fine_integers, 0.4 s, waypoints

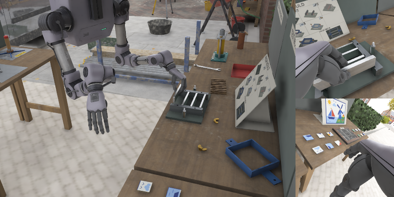R 499 -330 212, 14 2 -99, 73 -68 9, 96, tips 15 -12 123, 26 105 124, 5 106 125, -16 106 122, -40 102 103. L 443 267 89, 16 -34 -93, -95 -32 -5, 4, tips 15 -38 124, 21 -57 125, 5 -57 125, -12 -57 120, -30 -56 109. Base. Camera 1292 -936 890, -58 64 -50, 75 66 -3
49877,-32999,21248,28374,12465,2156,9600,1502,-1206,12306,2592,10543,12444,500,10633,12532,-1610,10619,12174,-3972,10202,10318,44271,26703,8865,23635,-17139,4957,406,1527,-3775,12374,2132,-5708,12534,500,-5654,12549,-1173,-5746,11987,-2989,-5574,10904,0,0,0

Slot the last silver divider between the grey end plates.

49911,-32954,21251,28376,12466,2163,9600,1499,-1201,12307,2592,10539,12445,500,10631,12533,-1610,10615,12175,-3972,10200,10320,44344,26793,7105,23612,-17138,5082,0,1921,-6577,11070,2032,-3909,11734,500,-4649,12042,-1211,-5762,12022,-3189,-5374,10904,-1,2,0
